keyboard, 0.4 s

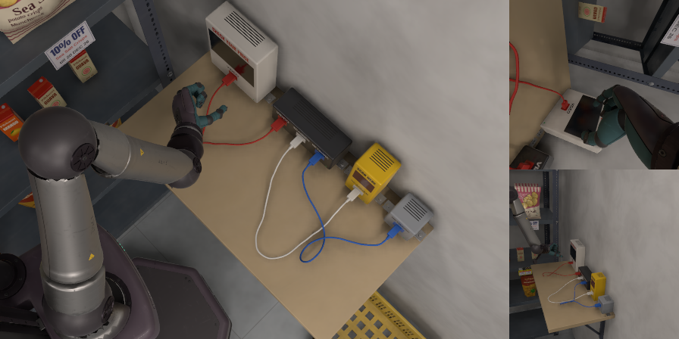R -104 1125 546, 62 48 62, -71 0 71, 37, tips 15 11 124, 15 83 125, 7 43 74, -10 41 66, -22 39 60. Camera 1275, 0 95 32, 100 0 0

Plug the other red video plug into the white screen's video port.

esc
